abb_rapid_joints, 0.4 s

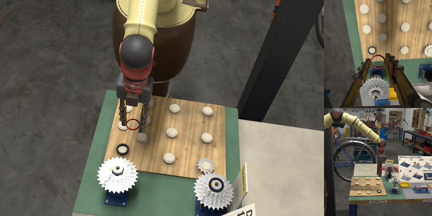R joints 1 24 23 78 0 54 2, 679 -9 173, -1 0 -100, 5 100 0, 40. Torso joints 266. Base. Camera 1315 48 1023, -64 2 -77, -8 99 10
MoveAbsJ [0.9,24.5,23.0,78.5,0.2,54.1,2.0], vmax, fine, tool0;
g_MoveTo 40.3;
Set_torso [266.2];
Set_base [0.0,0.0,0.0];

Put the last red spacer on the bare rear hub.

MoveAbsJ [2.1,41.8,14.3,57.4,0.1,66.0,0.9], vmax, fine, tool0;
g_MoveTo 32.8;
Set_base [0.3,0.0,0.0];
